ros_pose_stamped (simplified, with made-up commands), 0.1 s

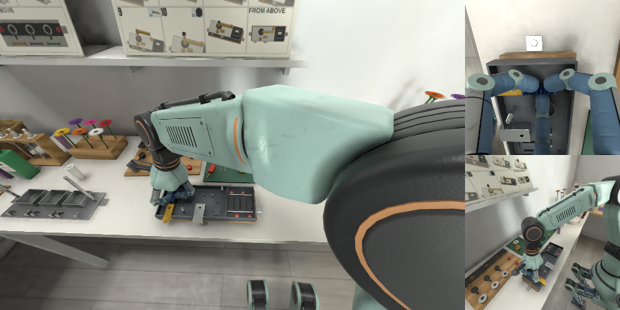R 339 408 43, -4 17 -98, 85 -51 -13, 12, tips 0 -14 132, 11 4 131, -14 8 132. Base. Head 3 45. Camera 104 214 468, 70 3 -71, 5 -100 0
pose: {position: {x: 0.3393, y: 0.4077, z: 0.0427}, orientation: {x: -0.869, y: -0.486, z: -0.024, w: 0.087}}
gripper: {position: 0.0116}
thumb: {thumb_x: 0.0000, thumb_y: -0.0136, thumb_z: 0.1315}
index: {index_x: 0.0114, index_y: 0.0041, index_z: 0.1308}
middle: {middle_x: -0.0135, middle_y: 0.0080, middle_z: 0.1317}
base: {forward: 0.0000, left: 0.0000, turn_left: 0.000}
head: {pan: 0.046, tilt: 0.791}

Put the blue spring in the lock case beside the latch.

pose: {position: {x: 0.3386, y: 0.4086, z: 0.0417}, orientation: {x: -0.871, y: -0.484, z: -0.034, w: 0.077}}
gripper: {position: 0.0000}
thumb: {thumb_x: 0.0000, thumb_y: -0.0125, thumb_z: 0.1306}
index: {index_x: 0.0091, index_y: 0.0053, index_z: 0.1297}
middle: {middle_x: -0.0080, middle_y: 0.0047, middle_z: 0.1287}
base: {forward: 0.0000, left: 0.0001, turn_left: 0.000}
